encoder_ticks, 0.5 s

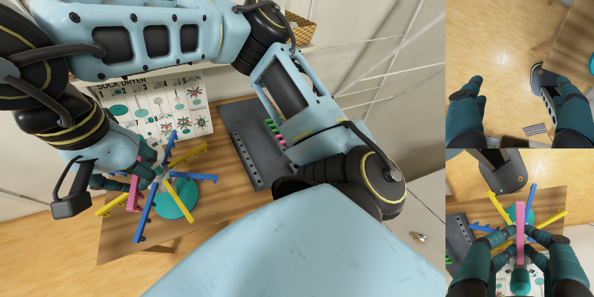R joints 110 17 -77 112 -67 100 -143, 307 11 311, 4 0 -100, 46 89 1, 6, tips 18 -10 131, 19 12 130, -19 11 131, -19 -11 130. L joints 23 102 -11 123 -74 94 -60, 353 379 236, 0 0 -100, 0 -100 0, 112, tips 19 66 131, 19 -66 131, -19 -66 131, -19 66 131. Torso joints 632. Base. Head -38 54. Camera 110 -43 572, 46 -36 -81, -62 -79 0
3302,2237,1176,3321,1289,3187,421,6,18,-10,131,19,12,130,-19,11,131,-19,-11,130,2311,3203,1922,3447,1203,3123,1367,112,19,66,131,19,-66,131,-19,-66,131,-19,66,131,632,0,0,2048,1616,2663

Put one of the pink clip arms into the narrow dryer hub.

3303,2236,1177,3317,1292,3189,421,28,18,-22,131,19,23,131,-19,23,130,-19,-22,131,2311,3203,1922,3446,1203,3123,1367,112,19,66,131,19,-66,131,-19,-66,131,-19,66,131,632,0,0,2048,1617,2663
